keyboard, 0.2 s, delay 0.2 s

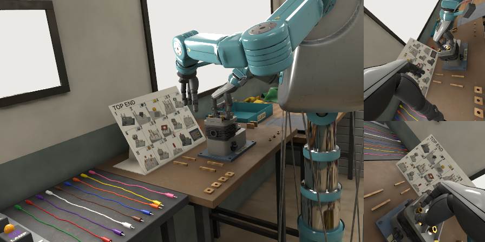R 127 323 1207, 0 100 1, -92 -1 39, 9, tips 15 30 125, 15 64 126, 6 43 74. L 8 222 1002, 0 100 0, 21 0 -98, 96, tips 15 12 123, 24 -106 124, 6 -106 125. Base. Camera 498, -3 26 96, 99 10 0

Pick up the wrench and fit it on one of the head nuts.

R> r11
